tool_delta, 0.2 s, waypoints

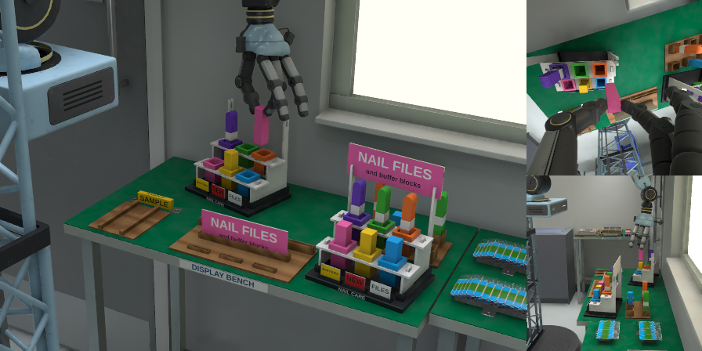R 12 584 1687, 4 99 -16, 69 -15 -71, 19, tips 0 -23 176, 30 94 176, 0 20 178, -30 97 176. Camera 1605, 1 41 91, 100 -2 0

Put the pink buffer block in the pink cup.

R484444493501500500486t500507498i500500500m500488496r500500500
